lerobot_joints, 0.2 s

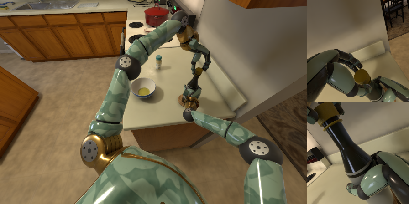R joints 100 -10 55 77 14 59 22, 533 134 1025, 55 80 -24, 82 -57 0, 15, tips 13 21 102, 18 52 103, 4 46 103. L joints 120 23 72 42 -46 -72 -5, 517 112 1144, -14 -27 -95, -88 48 -1, 39, tips 12 -14 104, 20 -65 105, 5 -65 105. Torso joints 698. Camera 110 46 1428, 45 35 -82, 61 -79 0
{"right_j1.pos": 99.8, "right_j2.pos": -9.5, "right_j3.pos": 55.4, "right_j4.pos": 76.8, "right_j5.pos": 13.6, "right_j6.pos": 58.9, "right_j7.pos": 22.4, "right_grip.pos": 19, "right_thumb_x.pos": 13.3, "right_thumb_y.pos": 20.8, "right_thumb_z.pos": 102.1, "right_index_x.pos": 18.0, "right_index_y.pos": 51.8, "right_index_z.pos": 102.9, "right_middle_x.pos": 3.6, "right_middle_y.pos": 45.8, "right_middle_z.pos": 102.7, "left_j1.pos": 120.0, "left_j2.pos": 23.3, "left_j3.pos": 72.4, "left_j4.pos": 42.2, "left_j5.pos": -46.1, "left_j6.pos": -71.9, "left_j7.pos": -4.8, "left_grip.pos": 48, "left_thumb_x.pos": 12.3, "left_thumb_y.pos": -13.7, "left_thumb_z.pos": 104.4, "left_index_x.pos": 20.3, "left_index_y.pos": -64.7, "left_index_z.pos": 105.2, "left_middle_x.pos": 5.2, "left_middle_y.pos": -64.9, "left_middle_z.pos": 105.0, "t1.pos": 697.8}

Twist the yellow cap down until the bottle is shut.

{"right_j1.pos": 99.1, "right_j2.pos": -9.8, "right_j3.pos": 55.0, "right_j4.pos": 76.3, "right_j5.pos": 13.1, "right_j6.pos": 58.7, "right_j7.pos": 22.8, "right_grip.pos": 0, "right_thumb_x.pos": 12.5, "right_thumb_y.pos": 46.8, "right_thumb_z.pos": 94.1, "right_index_x.pos": 16.6, "right_index_y.pos": 36.7, "right_index_z.pos": 97.7, "right_middle_x.pos": 4.2, "right_middle_y.pos": 37.7, "right_middle_z.pos": 98.6, "left_j1.pos": 123.1, "left_j2.pos": 26.4, "left_j3.pos": 68.8, "left_j4.pos": 51.2, "left_j5.pos": -48.7, "left_j6.pos": -66.1, "left_j7.pos": 5.3, "left_grip.pos": 48, "left_thumb_x.pos": 12.5, "left_thumb_y.pos": -13.4, "left_thumb_z.pos": 104.4, "left_index_x.pos": 20.2, "left_index_y.pos": -64.9, "left_index_z.pos": 105.2, "left_middle_x.pos": 5.5, "left_middle_y.pos": -64.8, "left_middle_z.pos": 105.1, "t1.pos": 697.4}
